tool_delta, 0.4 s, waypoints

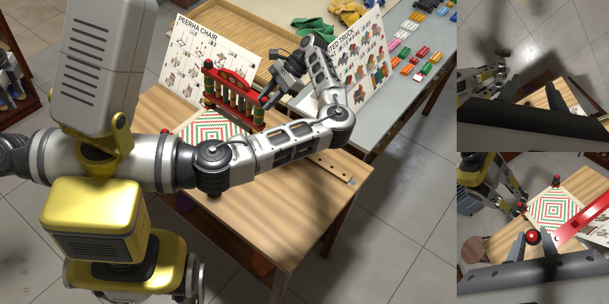R 110 853 867, -60 77 -24, -37 0 93, 30. L -609 820 850, 0 100 0, 1 0 100, 54. Base. Camera 1899, 0 78 62, 100 0 0

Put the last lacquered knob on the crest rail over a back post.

R508546476496500505491 L500500501500500499500 B500500500
